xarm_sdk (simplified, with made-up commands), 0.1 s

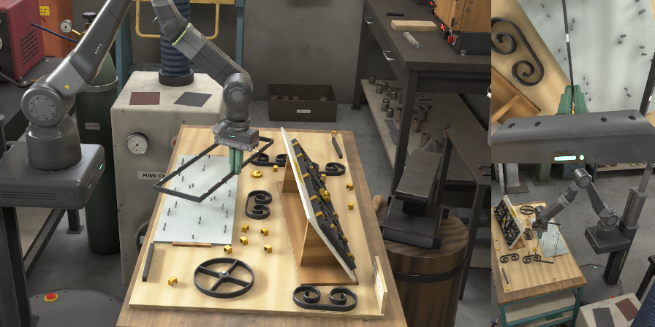R 576 -63 66, -1 0 -100, -90 43 0, 4. Base. Camera 641 -1632 858, -2 90 -44, 100 4 3
arm.set_servo_cartesian([575.8, -62.8, 66.3, 179.8, -0.3, -115.3])
arm.set_gripper_position(29)
base.move(0.0, 0.0, 0.0)

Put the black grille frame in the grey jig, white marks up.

arm.set_servo_cartesian([569.5, -94.7, 67.4, 179.5, 0.1, -106.8])
arm.set_gripper_position(0)
